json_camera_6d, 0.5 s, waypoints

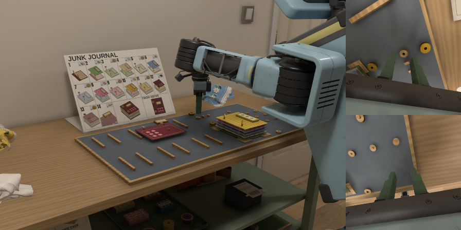R 460 -12 1492, -2 95 32, 81 -17 56, 31. L 103 -23 1517, -2 95 31, 3 -31 95, 31. Base. Camera 514, 3 -95 -32
{"right": {"position": [0.460, -0.012, 1.492], "rotation": [-0.584, -0.272, 0.765, 0.811, -0.167, 0.560], "gripper": 0.031}, "left": {"position": [0.103, -0.023, 1.517], "rotation": [-0.999, -0.028, 0.024, 0.032, -0.312, 0.950], "gripper": 0.031}, "base": [0.000, 0.000, 0.000]}

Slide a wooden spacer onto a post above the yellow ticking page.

{"right": {"position": [0.461, -0.012, 1.492], "rotation": [-0.584, -0.272, 0.765, 0.811, -0.167, 0.561], "gripper": 0.031}, "left": {"position": [0.101, 0.004, 1.526], "rotation": [-0.999, -0.032, 0.017, 0.027, -0.325, 0.945], "gripper": 0.031}, "base": [0.000, 0.000, 0.000]}
